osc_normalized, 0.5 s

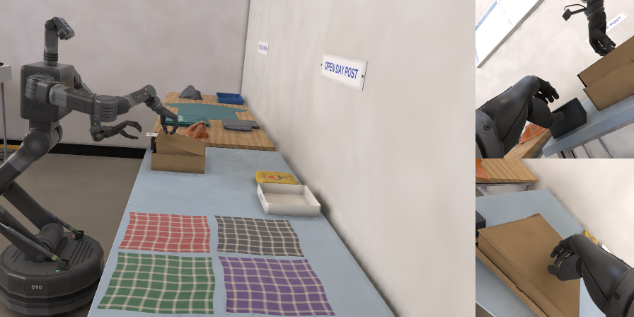R 581 -32 163, 7 1 -100, 97 23 7, 10, tips 15 37 125, 21 69 125, 4 56 125, -13 57 122, -28 59 109. L 403 202 83, 92 -2 -40, -40 1 -92, 30, tips 14 -25 125, 21 -69 125, 4 -69 125, -12 -70 122, -28 -72 109. Base. Camera 666 -2190 674, 12 95 -28, 99 -10 10

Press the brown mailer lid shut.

[-0.067, 0.076, -0.014, 0.000, 0.009, -0.029, 0.90, 0.000, 0.000, 0.000, 0.000, -0.056, 0.000, 0.000, 0.000, 0.000, 0.000, 0.000, 0.000, 0.000, 0.000, 0.000, -0.001, 0.176, -0.012, -0.004, -0.028, 0.022, 0.38, 0.000, 0.000, 0.000, 0.000, 0.000, 0.000, 0.000, 0.000, 0.000, 0.000, 0.000, 0.000, 0.000, 0.000, 0.000, 0.000, 0.000, 0.000]
